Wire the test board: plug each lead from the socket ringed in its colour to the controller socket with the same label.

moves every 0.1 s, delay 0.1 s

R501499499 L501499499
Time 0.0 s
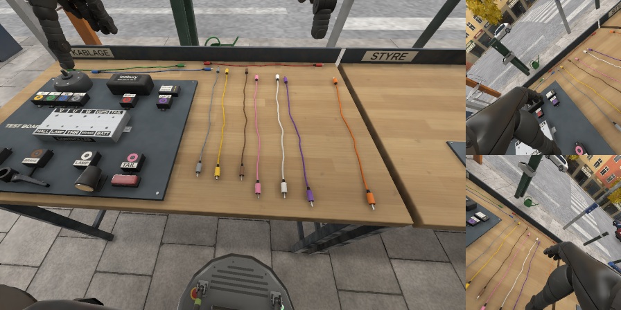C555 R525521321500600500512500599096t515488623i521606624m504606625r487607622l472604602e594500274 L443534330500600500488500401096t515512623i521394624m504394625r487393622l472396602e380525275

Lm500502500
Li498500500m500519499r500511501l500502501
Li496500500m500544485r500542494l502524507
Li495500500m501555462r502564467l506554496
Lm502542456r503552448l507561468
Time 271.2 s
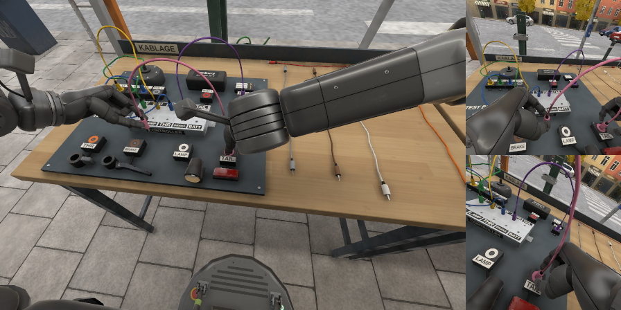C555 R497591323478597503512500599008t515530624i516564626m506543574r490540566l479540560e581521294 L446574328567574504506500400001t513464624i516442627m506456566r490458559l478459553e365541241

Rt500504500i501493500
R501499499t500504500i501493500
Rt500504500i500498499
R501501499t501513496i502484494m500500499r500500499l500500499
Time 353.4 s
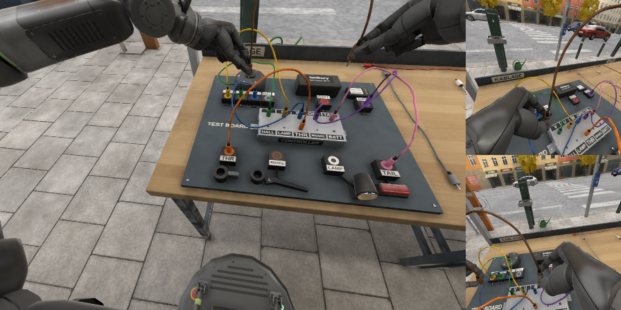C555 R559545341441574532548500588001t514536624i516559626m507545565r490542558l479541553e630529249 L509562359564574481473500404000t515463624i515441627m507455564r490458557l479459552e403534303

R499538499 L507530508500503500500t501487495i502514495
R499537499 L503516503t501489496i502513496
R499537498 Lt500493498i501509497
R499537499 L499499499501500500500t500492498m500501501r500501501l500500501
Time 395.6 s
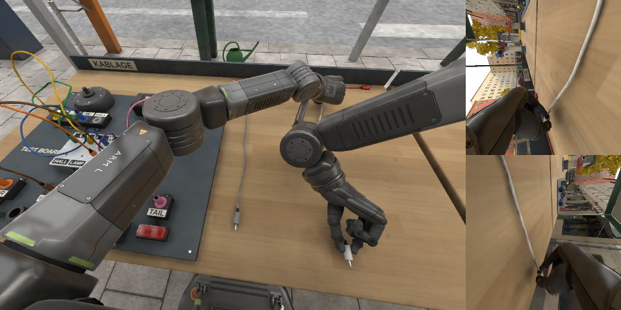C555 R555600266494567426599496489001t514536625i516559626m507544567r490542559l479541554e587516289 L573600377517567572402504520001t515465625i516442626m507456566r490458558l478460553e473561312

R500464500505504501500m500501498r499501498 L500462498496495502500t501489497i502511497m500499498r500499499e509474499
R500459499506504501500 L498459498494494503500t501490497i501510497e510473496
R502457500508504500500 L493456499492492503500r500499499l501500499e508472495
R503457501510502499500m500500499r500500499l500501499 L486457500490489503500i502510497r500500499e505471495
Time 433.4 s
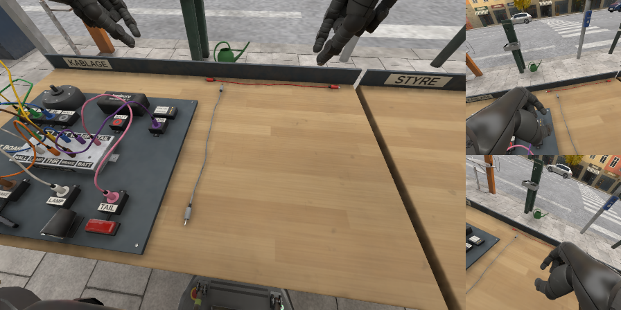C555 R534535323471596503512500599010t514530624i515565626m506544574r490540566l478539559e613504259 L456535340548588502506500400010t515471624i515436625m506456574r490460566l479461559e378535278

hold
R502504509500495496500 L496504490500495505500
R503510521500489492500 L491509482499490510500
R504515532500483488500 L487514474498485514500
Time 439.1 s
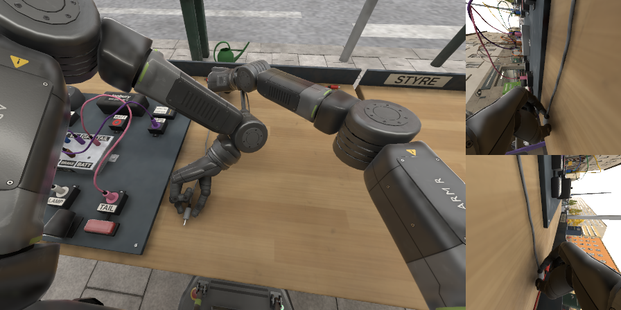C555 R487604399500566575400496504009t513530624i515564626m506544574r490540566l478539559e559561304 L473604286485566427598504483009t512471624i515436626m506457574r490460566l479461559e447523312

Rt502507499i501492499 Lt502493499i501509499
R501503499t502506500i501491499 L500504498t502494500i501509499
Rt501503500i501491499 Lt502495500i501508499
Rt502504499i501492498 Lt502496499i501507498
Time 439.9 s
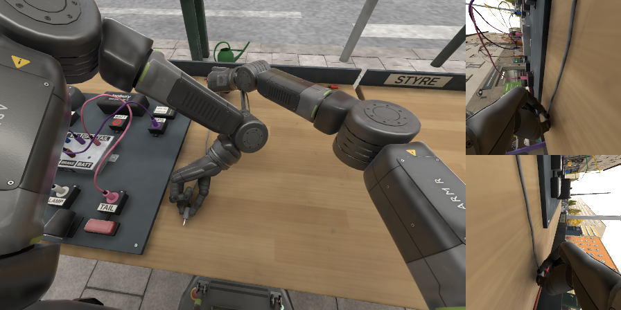C555 R487604399500566575400495504000t514536624i515559627m506544572r490540564l479539558e559562304 L473604286484566427598505483000t514464624i515441626m506456572r490460564l479461558e447523312

R502498498i503484495m500500497r500500497l500500498 L501499499t502489497m500500497r500500497l501499498
R501494497m500500497r500500497l500500498 L501494500m500500497l500500498
R501488497 L501489501m500500497r500500497l500500498
R501486496t502509497i501489496m500500497r500500497l500501498 L501487500t502490497i501512496m500500497l500500498
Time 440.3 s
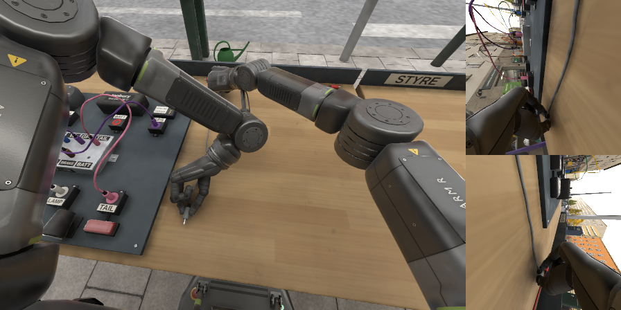C555 R487603398500567574400496504000t514536624i517558626m506544569r490540561l479540555e560561303 L473603286484567427598505483000t514464624i516442626m506456569r490460561l479460555e447522311

Rt502507499i500493498m500500497r500501498l500501498 Lt502493498i501508497m500500497r500499497l500499498
R500497497 Lt502494499i501507498m500499498
Rt502508498r499502500 Lt502493498i501507498r499498499
Rm500500501l500500501 Lm500500501r499499501l500500501
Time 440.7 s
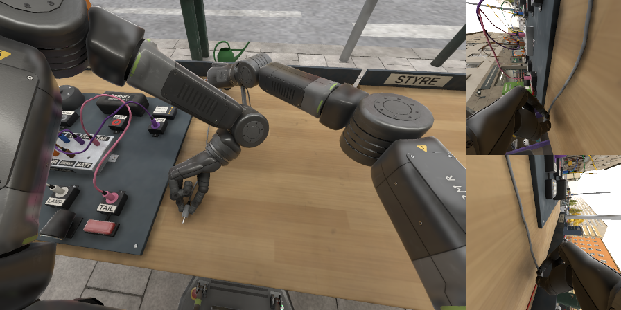C555 R488600398500567574400496504001t514535625i516558626m506544566r491541558l479541553e561558303 L474600286485567427599504483001t514465625i516442626m507456565r490459558l479460553e446520311

hold
hold
hold
hold
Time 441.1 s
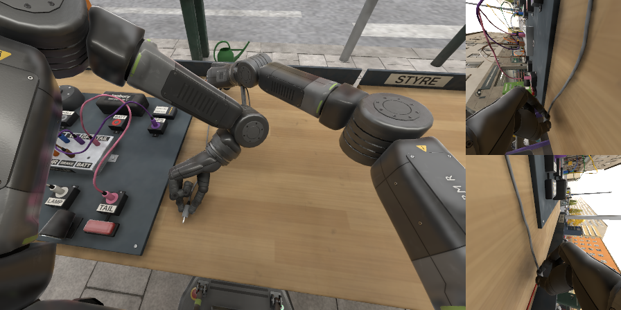C555 R487600398500567574400496504001t515535625i516558627m506544566r490542559l478541554e561558303 L474600286485567427599504483001t515465624i516442626m507456566r490458559l478460554e446520311

hold
R500487499499501500500t501509497i501491497e497489501 L499488499501498499500t501491497i501509497
R499475498497503499500t501510497i502490497m500500499l501500499 L499476499503497498500r500500499
R499462498495505498500t501511496i502489496m500500498r500500499 L499464499505495497500t501490497i502510497m500500499l500499499
R500459496493506498500t501511497i502490497r500501498 L499459500506495497500m500500498r500499498
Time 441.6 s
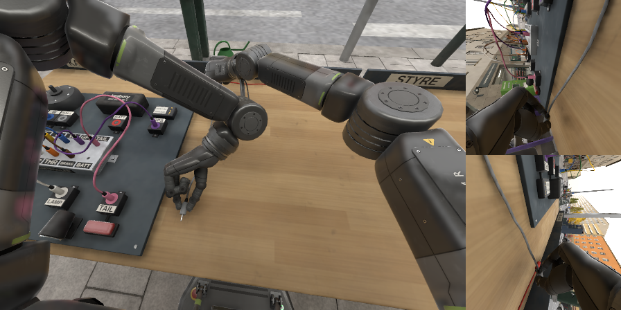C555 R487594397503569573400497507001t514535625i516558626m506544566r490542559l479541553e560554303 L473594286488569429599503486001t514465624i516442626m507456566r490458559l478460554e443516309

R505455497492509499500l500501499 L497456501508496497500l500499498
R511457495490512500500i501490497 L495458503509498498500
R519460494488516502500 L493461504512501498500
R526463492486519504500e501471495 L491463505514503498500e483472473
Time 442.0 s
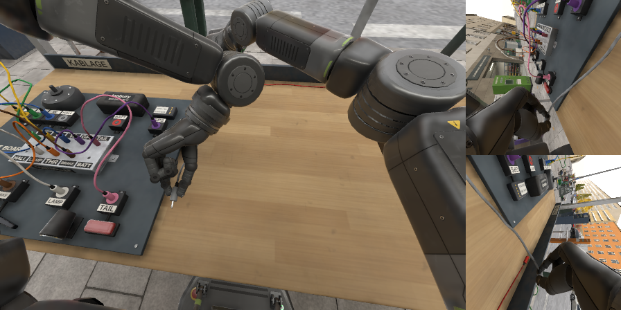C555 R490577396513577562402500521001t514535625i516558626m506544565r490543557l478542552e557542303 L472577288494577437600500491001t514465624i516442626m507456564r490457557l478459552e435504301

R531466491485521505500e504472495 L489466505515504498500e482474472
R534468490485522506500e506474493 L487468506516505498500
R535470488485523508500 L488470508517506498500
R536471486486524509500 L488471511517508497500
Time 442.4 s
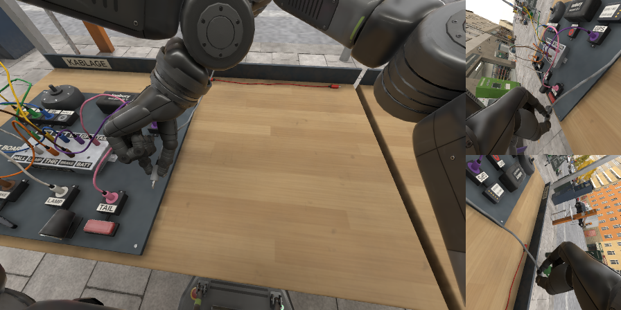C555 R503564392522589539413500549001t514535625i516558626m506544565r490543557l478542552e559530301 L467564291494590456599499485001t514465624i516442626m507456564r490457557l478459552e427493289

R537472483487524511500 L489473513516509497500
R538473480488523511500 L490474515516511497500
R538474478489523512500 L492475517516512496500
R538475476490524513500 L492475519516513495500
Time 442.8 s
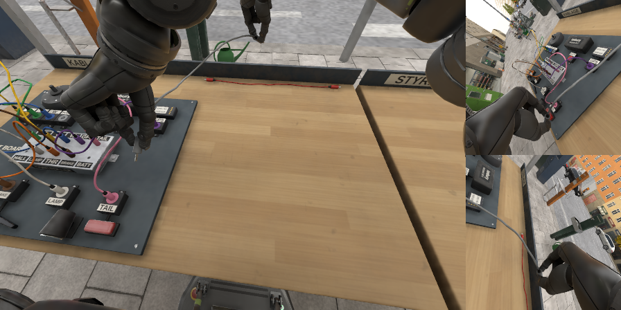C555 R518554384517597515434500575001t514535625i516558626m506544565r490543557l478542552e569523298 L462554298494598479596500471001t514465624i516442626m507456564r490457557l478459552e419489280

R537477473491524514500t501512496i502488496m500501499r500500499l500500499e538484483 L494476521515515494500
R534478471492522515500t501511496e539485480 L497478523515516493500t502489497m500499499r500500499
R531480468493522516500t501513496i502487496m500501499e541488477 L501480526515518492500t502490497
R528482466494521516500t502515495i503485495m500500499e542491473 L505482528515520491500t502489496i501511496
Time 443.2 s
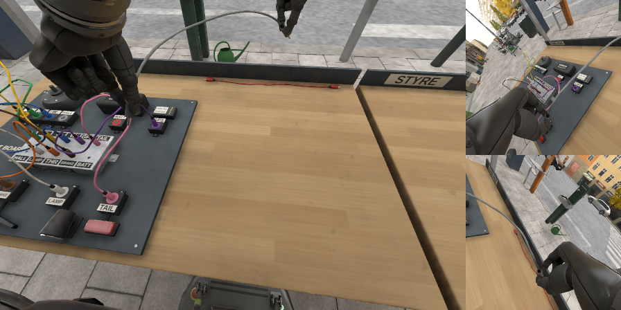C555 R532545373499600500462499593001t514535625i516558626m506545564r490543556l478542551e585516290 L460545309501600501587499451001t514464624i516442626m507455564r490457557l478459552e408490274

R525484464495520517500t502517494i503484494e542494470 L508485529514521490500t503487496i502513495m500500499
R523484463496520517500t502518494i503482493 L511485531514522488500t503485495i502515495
R518486464497518517500t502520493i502481492 L513487530512523487500t503483494i503516494e475529508
R513487466499516517500 L516488529511524487500t503482494i503518494e476532511
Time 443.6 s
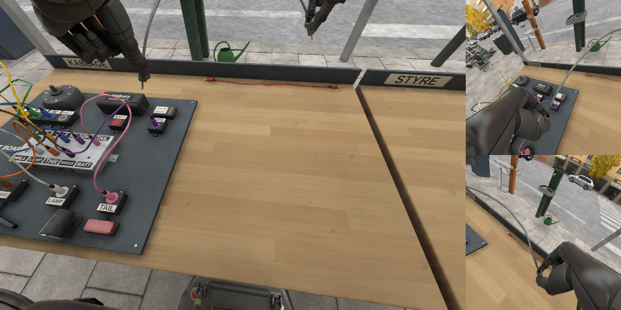C555 R541538359475597498490499600001t514536624i516557626m506545563r490543556l478542551e603513278 L464538322519597517568499427001t515464624i516442626m507455563r490457556l478459551e398497273

R507490469499513516500t503519493 L520491526509524487500t503481494i503519493e480529509
R501493473500510515500t503516494i503484494 L525492523508524486500
R496494476501508514500t502511497i502489497r500501499 L529494520506524486500l500500499
R492495478501506514500t502510497i502491497 L531496519505525486500
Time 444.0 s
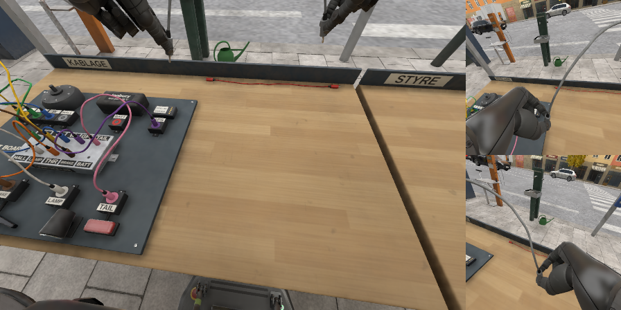C555 R543534347454589504508499600001t514536624i516557626m506545563r490543556l478542551e615515266 L474534333543589518540500408000t514464624i517442627m507455563r490457556l478459551e390508277

R490495480501505513500 L532497518504525486500
R490495481501505513500r500500501 L531497517502524486500
R492496483502505511500i501490497 L528497515501520488500e503514514
R494497486502504509500e507502489 L523497512500516490500e504510512
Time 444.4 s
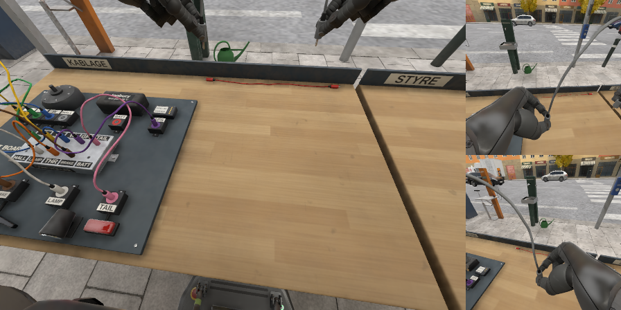C555 R538532339439578510517500599001t514535625i516558626m506545563r490543556l478542551e621518260 L487532340562579504507500400000t514464624i517442627m507455563r490457556l478459551e389517283

R496498492e503499494 L513498506500509494500
R499498497500500502500 L505499501t503485494i501516493
R499499499 Lt503490497i500511496r500499499
Lt503492497i500509497r500499500
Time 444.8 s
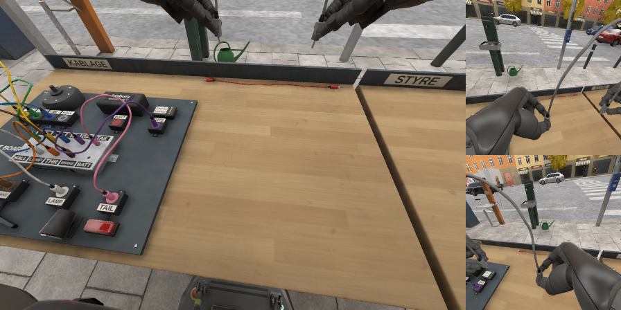C555 R537532337434574513519500598001t514535625i516558626m506545563r490543557l478542551e623518257 L492532343567574497495500400000t514464624i516442626m507455563r490457556l478459551e390519286

Lt503491497l501500501
Lr500500501
Lt501490497m500500501
R500500499
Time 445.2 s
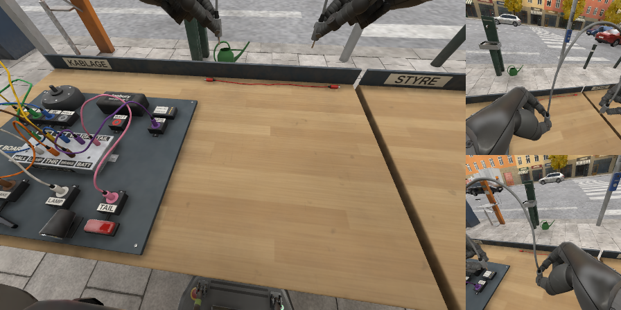C555 R537532337434574513519500598001t514535625i516558626m506545563r490543557l478542551e623518257 L492532343567574497496500400001t516464624i516441626m507455563r490457557l478459551e390519286

hold
hold
hold
B499502500
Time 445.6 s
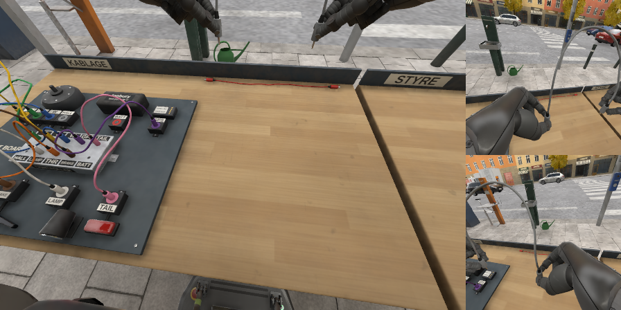C555 R537532337434574513519500598001t514535625i516558626m506545563r490543557l478542551e623518257 L492532343567574497496500400001t516464624i516441626m507455564r490457557l478459551e390519286

B498507500
B495515500
B492523500
B489531500
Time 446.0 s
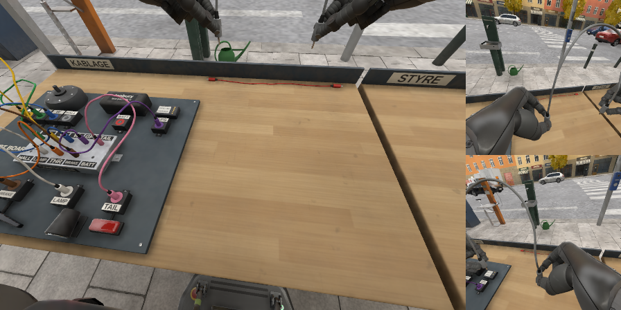C555 R537532337434574512519500598001t514535625i516558626m506545563r490543557l478542551e623518257 L492532342567575497496500400001t516464624i516441626m507455564r490457557l478459551e390519286

Lt500491497i502510497 B487538500
B485544500
B484549500
B482555500
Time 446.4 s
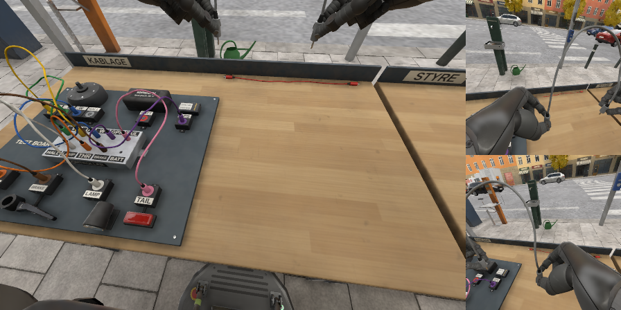C555 R537532337434574513519500598001t514535625i516558626m506545563r490543557l478542551e625518258 L492532342567574497496500400001t515464624i516441626m507455564r490457557l478459551e392519286

B480559500
B479563500
R497498498 B478565500
B477566500
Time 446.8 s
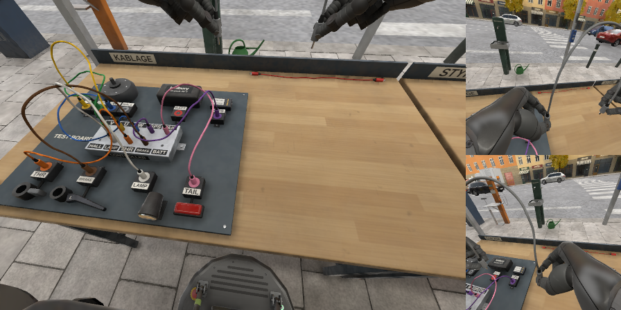C555 R537532337434574513519500598001t514535625i516558626m506545563r490543557l478542551e626518258 L492532342567574497496500400001t515464624i516441626m507455564r490457557l478459551e393519287

B477567500
B478566501
B478565501
B479562500
